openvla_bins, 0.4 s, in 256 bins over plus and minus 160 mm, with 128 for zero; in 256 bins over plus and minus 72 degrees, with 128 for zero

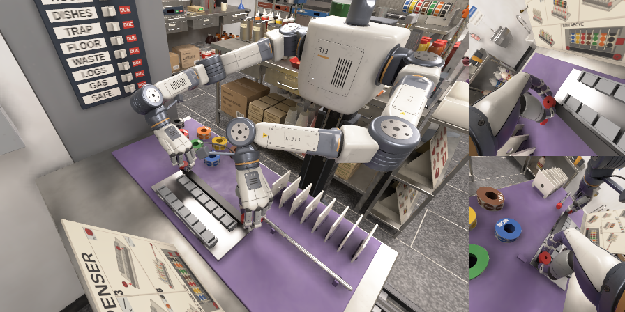R -165 24 743, -4 76 65, 80 41 -44, 25, tips 15 27 124, 24 67 125, 6 67 125, -10 40 66, -21 39 59. L 31 159 593, -3 76 65, -31 -62 72, 23, tips 15 -27 125, 24 -65 126, 6 -65 126, -10 -40 66, -21 -39 60. Base. Camera 568, 4 -76 -65

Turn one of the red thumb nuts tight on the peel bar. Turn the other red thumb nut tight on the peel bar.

128 129 127 127 165 159 20 128 132 127 128 126 128 128 125 127 128 128 125 129 128 126 128 128 127 127 165 159 18 130 113 123 127 132 126 128 131 125 128 128 126 128 127 127 128 128 128
